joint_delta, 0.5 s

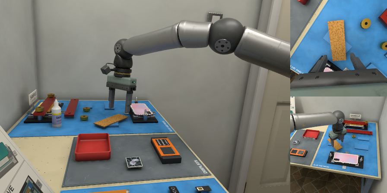R joints 21 67 -39 47 42 76 86, 635 -389 53, 6 6 -100, 70 -72 0, 70. Torso joints 463. Base. Camera 729 413 299, -23 -94 -24, -97 22 6

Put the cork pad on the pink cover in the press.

R501514507508503478493500 B500500500
